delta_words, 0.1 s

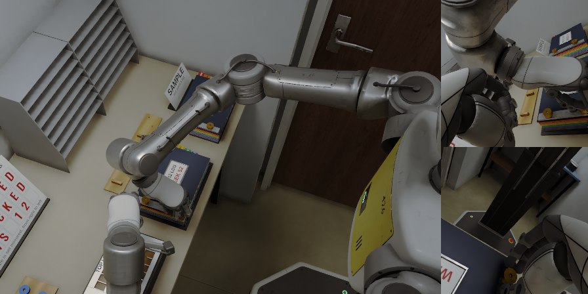R -46 1063 533, 0 100 0, 92 0 -39, 22, tips 15 31 134, 25 70 136, 7 70 136, -11 43 71. L -136 968 458, -5 96 26, 20 27 -94, 0, tips 25 -69 93, 24 -58 110, 6 -43 69, -11 -41 63. Base. Camera 1128, 6 82 57, 100 -8 0

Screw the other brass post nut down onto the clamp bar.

R right 0 tipaway 0 close 10t501505500i500494500m500495500r500500500 L right 0t499502507i499508466m500500500r500500500 B500500500
